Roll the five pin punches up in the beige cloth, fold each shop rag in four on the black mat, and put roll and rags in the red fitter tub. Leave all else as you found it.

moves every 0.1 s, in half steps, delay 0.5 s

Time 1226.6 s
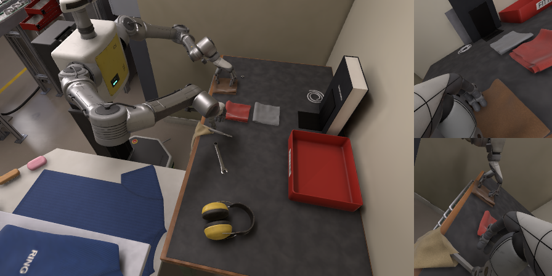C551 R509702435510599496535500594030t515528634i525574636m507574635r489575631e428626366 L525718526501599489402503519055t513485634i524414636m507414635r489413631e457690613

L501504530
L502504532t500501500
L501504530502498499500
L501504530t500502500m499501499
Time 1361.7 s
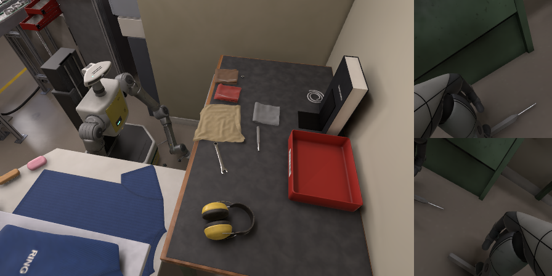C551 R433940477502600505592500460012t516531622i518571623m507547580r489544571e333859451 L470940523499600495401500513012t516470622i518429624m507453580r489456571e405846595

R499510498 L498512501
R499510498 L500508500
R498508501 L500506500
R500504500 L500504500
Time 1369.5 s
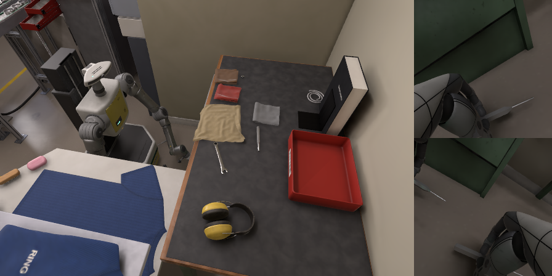C551 R432942477502600505592500460000t518539623i519561624m507548568r489547560e334858450 L470942523499600495401500512000t518461623i519439624m507452568r489453560e403847592

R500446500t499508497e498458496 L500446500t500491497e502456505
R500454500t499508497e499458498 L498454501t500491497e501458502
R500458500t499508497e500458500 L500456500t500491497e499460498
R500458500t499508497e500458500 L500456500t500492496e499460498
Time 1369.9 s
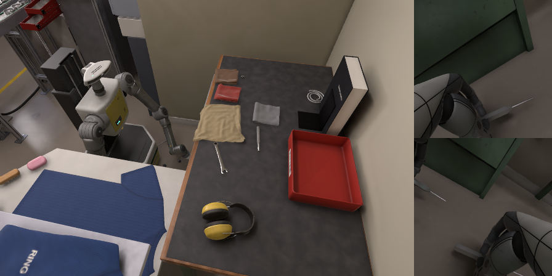C551 R432938477502600505592500460000t518539623i519561624m507548568r489547560e334854449 L470938523499600495401500512000t518461622i519439624m507452568r489453560e403843593

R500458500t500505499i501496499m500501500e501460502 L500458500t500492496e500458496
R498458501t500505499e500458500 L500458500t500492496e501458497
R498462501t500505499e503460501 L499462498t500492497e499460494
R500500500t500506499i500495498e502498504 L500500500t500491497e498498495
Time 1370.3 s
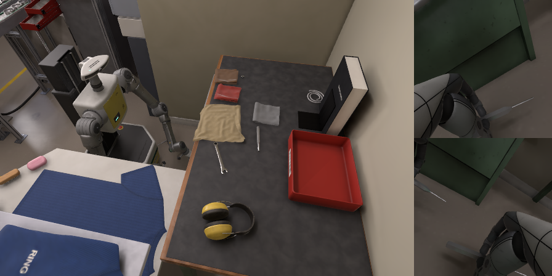C551 R432928477502600505592500460000t518541622i519558623m507548568r489547560e334845449 L470928523499600495401500512000t518461623i519439624m507452568r489453560e404833594

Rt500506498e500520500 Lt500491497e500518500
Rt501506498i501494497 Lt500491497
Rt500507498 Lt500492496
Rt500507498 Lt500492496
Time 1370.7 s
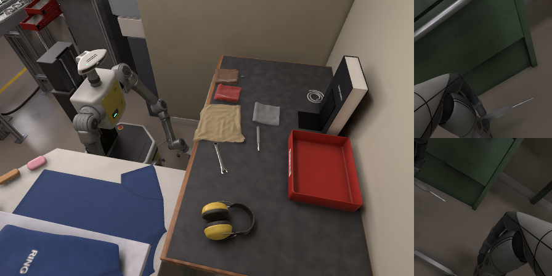C551 R432919477502600505592500460000t519545621i520556622m507549568r489547560e334836449 L470919523499600495401500512000t518461622i519439624m507452568r489453560e404824593

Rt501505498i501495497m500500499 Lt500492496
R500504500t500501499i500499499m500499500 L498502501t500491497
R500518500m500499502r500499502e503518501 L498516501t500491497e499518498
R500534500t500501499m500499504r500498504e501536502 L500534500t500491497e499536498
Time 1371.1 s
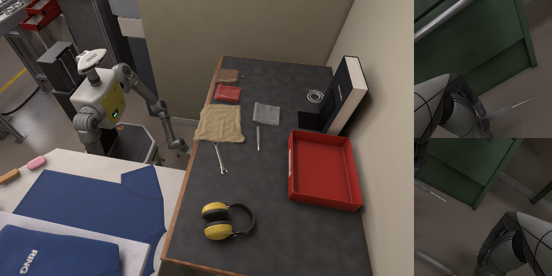C551 R432920477502600505592500460000t519545622i520556623m507549568r489547560e334838449 L470920523499600495401500512000t518461623i519439624m507452568r489453560e404827593

R500546500m500499504e501546502 L500548500t500492497e499544494
R500546500m500500503r500499503e502544504 L500546500t500492496e499544494
R498544501t500501500m500500502e501542502 L500542500t500492496e498542496
R498540501r500500501e503542501 L501540502t500492496e499542498
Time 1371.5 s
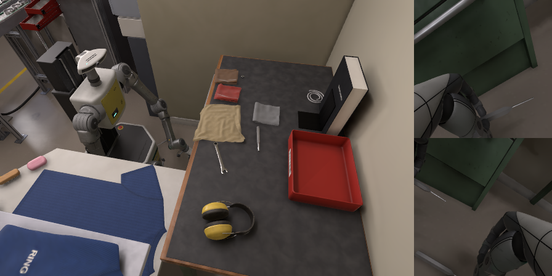C551 R432922477502600505592500460000t519544622i520557623m507548568r489547560e334839449 L470922523499600495401500512000t518461623i519439624m507452568r489453560e403828593

R500538500m500500501r500500501e502540499 L500536500t500492497e500540500
R500528500e500540496 L500526500t500491497e503538507
R500512500m500500501e498526495 L500512500t500491497e504526509
Rt500502499 Lt500491497
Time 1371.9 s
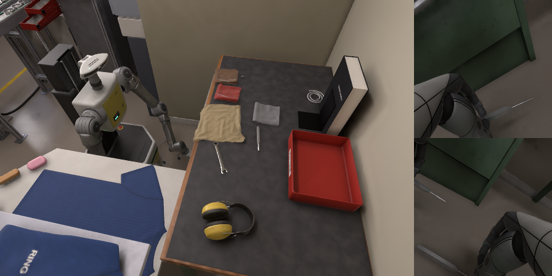C551 R432931477502600505592500460000t519544621i520557623m507547572r489545564e334849450 L470932523499600495401500512000t518461623i519439624m507452568r489453560e403838592

Lt500492496
Lt500492496
Lt500492496
Lt499491497
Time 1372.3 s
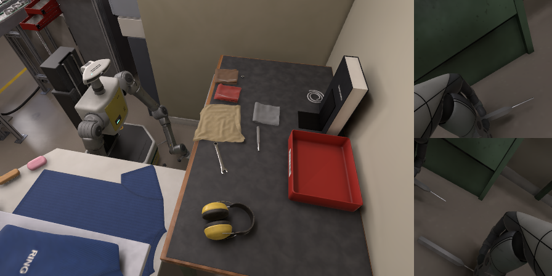C551 R432939477502600505592500460000t519544622i520557623m507547573r489545565e333857449 L470939523499600495401500512000t518461623i519439624m507452568r489453560e404846593

R501500502t500499500i500501500m500500502r500499501 L499498503t499491497
R502500505t499492501i499508501r500499504 L500498504t499491497
R502500508t498488501i498513501m499501504r500499506 L501500506500502500500t499492497
R502500510t498488500i498512500m499501504 L501500506t499492496
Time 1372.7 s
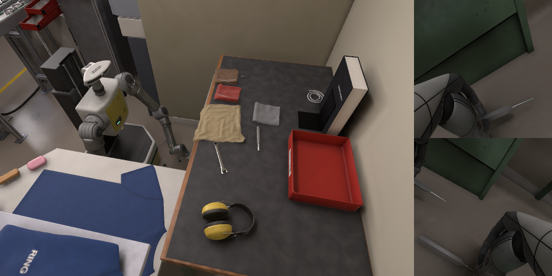C551 R432939477502600505592500460000t519544622i520557623m507547573r489545565e333857449 L470939523499600495401500512000t518461622i519439624m507452568r489453560e404845593

R504502514500498500500t499493500i499507500m500500502e512500501 L502502508502502499500t499492496
R507502515m500500502e517498499 L500502509502502499500t499492496
R506502513m500500502e516500501 L500502509502502499500t499491497
R504502514498498501500m500500502e512500508 L501504511500504500500t499491497
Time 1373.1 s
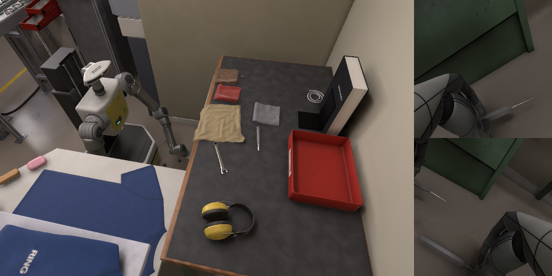C551 R432939477502600505592500460000t518540622i519561623m507547575r489544568e334857450 L470939523499600495401500512000t518461623i519439624m507452568r489453560e404845594

R505502515e513500505 L501504511500504500500t499491497
R505502515e516498501 L501504513502502499500t499492496
R505504515e519498498 L499504512502502499500t499492496
R506504513e519496498 L499504512t499492496
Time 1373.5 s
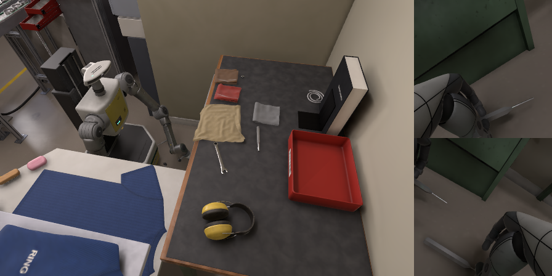C551 R433940480502600505592500461012t516531622i518571624m507548578r489544571e337857450 L470940525500600496401500514000t518461622i519439624m507452568r489453560e404846595

R504504514500498500500e519496498 L499506512500504500500t499491497
R506502513e520496500 L501506511t499491497
R505504511498498501500e515500504 L501506511502502499500t499491497
R504504514e513502509 L500504509t499492497
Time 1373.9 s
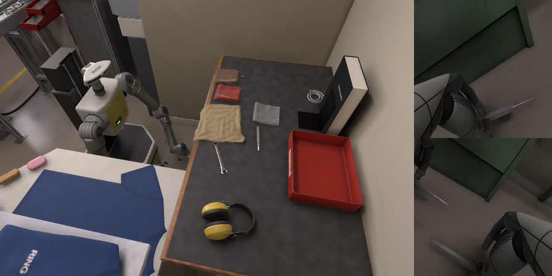C551 R434941483502600504592500462012t516531622i518571624m507547580r489544571e340857451 L471941527500600497401500516000t518461623i519439624m507452568r489453560e404845596

R505504515e512500508 L499504512500502500500t499492496
R506504513e515498504 L499504512t499492496
R505504511e514498507 L499506512t499492496
R504504514e511500510 L501508511502500499500t499491497
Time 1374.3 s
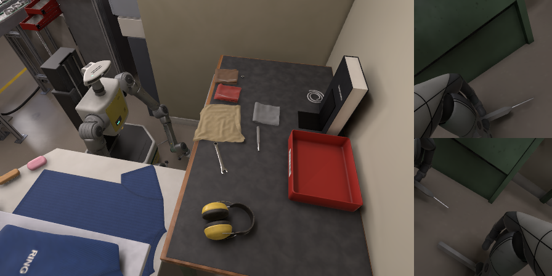C551 R436942486501600504593500463012t516531622i518571624m507547580r489544571e343856451 L471943530500600497402500518000t518461623i519439624m507452568r489453560e403846597

R506504513e514500507 L499508512t499491497
R505506511e517498503 L499508512500500500500t499491497
R504506509 L499506512t499492497
R503504507 L500504509t499492496
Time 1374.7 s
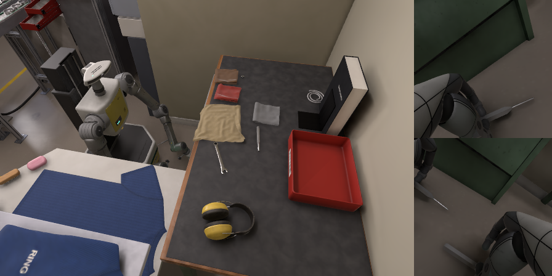C551 R437944489501600503593500463012t516531622i518571624m507547580r489544571e346856452 L470945532500600498402500519000t518461622i519439624m507452568r489453560e403846599

R502502505 L499504507t499492496
R502500505 L498502505t499492496
L499500503t499491497
Lt499491497
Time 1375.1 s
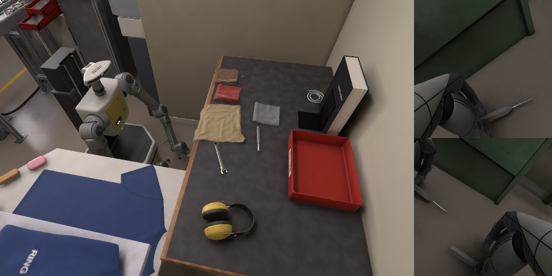C551 R438945492501600503593500463012t516531622i518571624m507547580r489544571e349856454 L470947535500600498402500519000t518461623i519439624m507452568r489453560e402846599

Lt499491497
Lt499491496
Lt499492496
Lt499492496
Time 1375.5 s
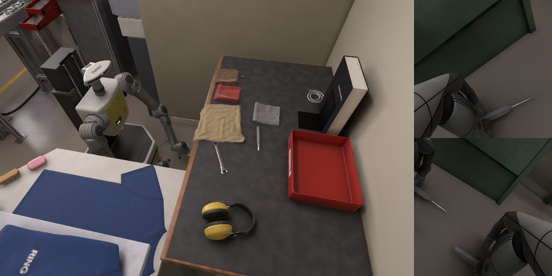C551 R438946493501600503593500463012t516531622i518571624m507547580r489544571e350856455 L470948536500600498402500519000t518461622i519439624m507452568r489453560e402847599

R500500500 Lt499492497
R500502500e505498498 Lt499491497
R500506500e511496495 Lt499491497
R499510498e509496500 Lt499491497
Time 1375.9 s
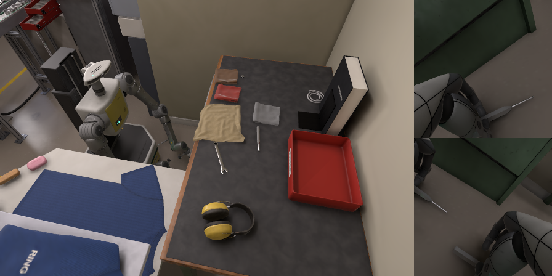C551 R438946493501600503593500463012t516531622i518571624m507547580r489544571e350856455 L470948536500600498402500519000t518461623i519439624m507452568r489453560e402847599

R500514500e505498506 Lt499491496
R499514503 Lt499492496
R498514501 Lt499492496
R500512500 Lt499492497
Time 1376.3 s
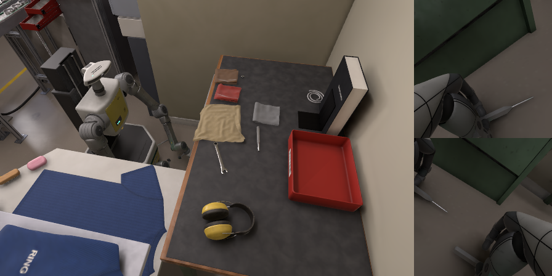C551 R438946493501600503593500463012t516531622i518571624m507547580r489544571e351856454 L470948536500600498402500519000t518461623i519439624m507452568r489453560e402847599

R500508500 Lt499491497
Lt499491497
R500500500 Lt499491496
Lt499491496
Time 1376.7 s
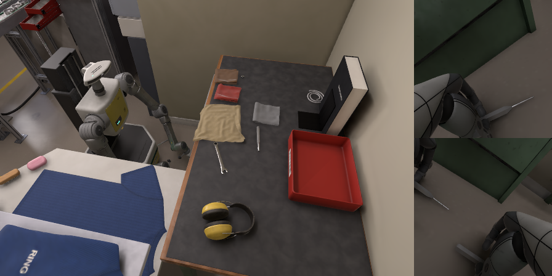C551 R438949493501600503593500463012t516531622i518571624m507547580r489544571e352856456 L470948536500600498402500519000t518461622i519439624m507452568r489453560e402847599

Lt499491496
Lt499492497
Lt499492497
R500500500 Lt499491497
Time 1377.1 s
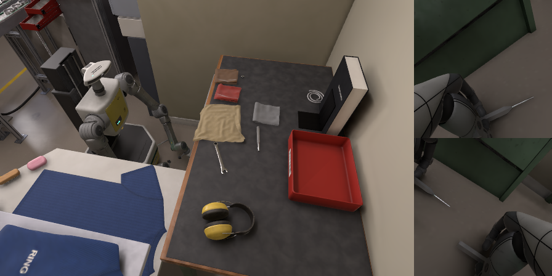C551 R438951493501600503593500463012t516531622i518571624m507547580r489544571e352856457 L470948536500600498402500519000t518461623i519439624m507452568r489453560e402847599

Lt499491496
R498500501 Lt499491496
Lt499491496
R500500500 Lt499492497
